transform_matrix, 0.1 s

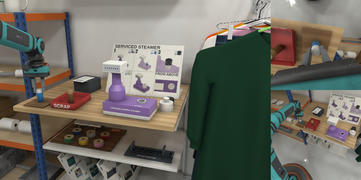R 583 425 72, -1 0 -100, -71 71 1, 29. Camera 30 -729 443, 71 64 -30, 67 -75 -1
matrix: -0.706 -0.708 -0.005 0.583 -0.708 0.706 0.003 0.425 0.002 0.006 -1.000 0.072; gripper: 0.029

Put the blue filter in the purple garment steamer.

matrix: -0.706 -0.708 -0.004 0.583 -0.708 0.706 0.004 0.425 0.000 0.006 -1.000 0.072; gripper: 0.019
